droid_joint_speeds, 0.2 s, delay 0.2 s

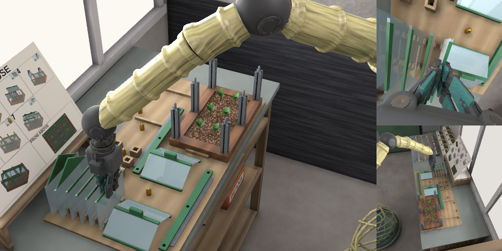R joints 121 -14 -5 75 16 -47 115, 898 -100 121, 0 0 -100, -89 45 0, 3. Torso joints 635. Camera 701 896 1188, -2 -76 -65, -100 3 -1

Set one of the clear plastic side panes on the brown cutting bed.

[0.32, 0.05, 0.01, 0.24, 0.00, -0.09, -0.08, 1.00, 0.000]
